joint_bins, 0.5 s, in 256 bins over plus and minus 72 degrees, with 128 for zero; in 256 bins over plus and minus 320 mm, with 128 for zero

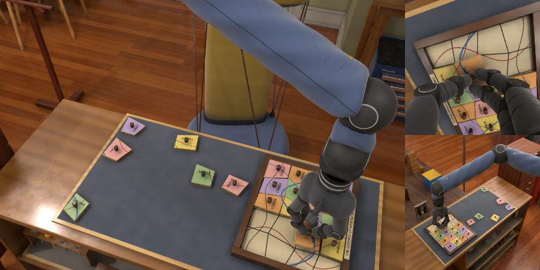R joints 96 5 -114 66 -71 15 -76, 903 59 872, -1 -1 -100, -66 -75 1, 0, tips 0 -13 176, 15 13 178, -15 4 175. Torso joints 711. Base. Camera 1331 -192 1646, -68 1 -74, 1 100 0

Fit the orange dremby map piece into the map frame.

127 128 128 128 129 127 130 0 128 128 128 128 128 128 128 128 128 128 128 128 128
